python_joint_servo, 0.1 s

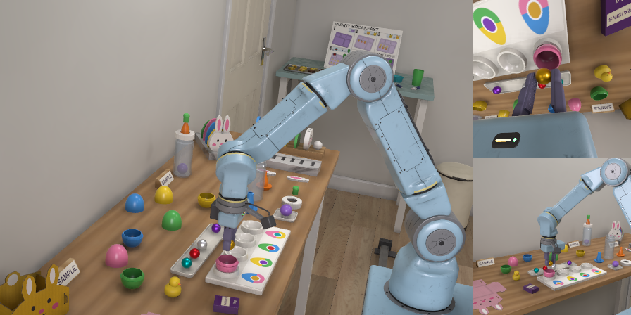R joints -13 28 12 108 -22 52 18, 499 182 89, 1 0 -100, 2 100 0, 25. Torso joints 479. Base. Camera 209 1391 750, 22 -91 -34, -96 -27 10
arm.servo_j([-0.235, 0.481, 0.212, 1.887, -0.388, 0.913, 0.307])
arm.gripper.move(0.025)
torso.move(0.479)
base.move(0.000, 0.000, 0.000)

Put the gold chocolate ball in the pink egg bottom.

arm.servo_j([-0.235, 0.486, 0.212, 1.890, -0.386, 0.905, 0.311])
arm.gripper.move(0.024)
